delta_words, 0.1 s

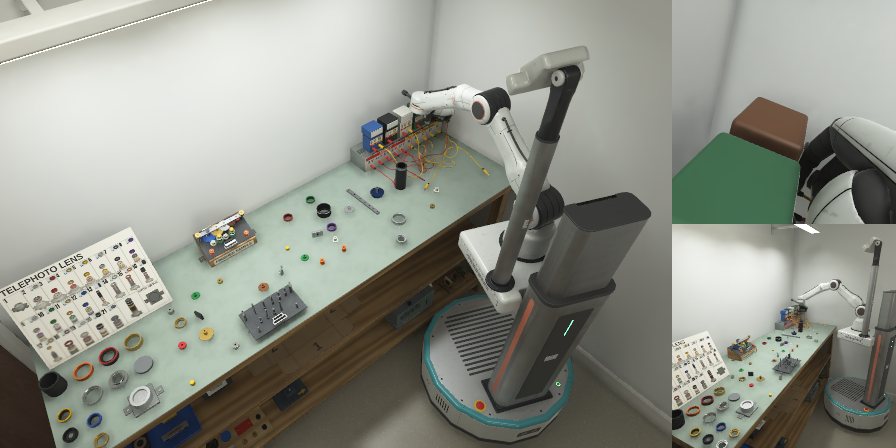R 376 1181 1780, 0 93 36, 81 -20 55, 0, tips 23 56 154, 28 80 158, 9 64 89, -14 61 80, -31 59 72. Base. Camera 2110, -5 72 69, 100 7 0

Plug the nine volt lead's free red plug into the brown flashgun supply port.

R left 3 up 4 away 1 tipaway 0t498499500i498500500m500499501r499500500l501500500 B500500500
